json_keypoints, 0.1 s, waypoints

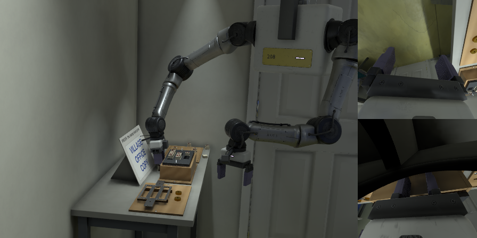R 238 -527 45, -7 13 -99, -90 -44 1, 36. L 449 -2 138, 0 0 -100, 0 -100 0, 94. Base. Camera 1644 666 612, -78 -60 -19, -62 79 3
{"right": {"points": [246.8, -542.8, 163.5, 263.6, -515.0, 44.6, 213.4, -539.8, 44.9]}, "left": {"points": [448.7, -2.0, 258.4, 448.7, -59.0, 138.4, 448.7, 55.0, 138.4]}, "base": [0.0, 0.0, 0.000]}

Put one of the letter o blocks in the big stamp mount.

{"right": {"points": [247.4, -543.5, 139.2, 263.9, -514.5, 20.6, 213.7, -539.3, 20.8]}, "left": {"points": [448.8, -1.7, 259.5, 448.8, -58.7, 139.5, 448.7, 55.3, 139.5]}}
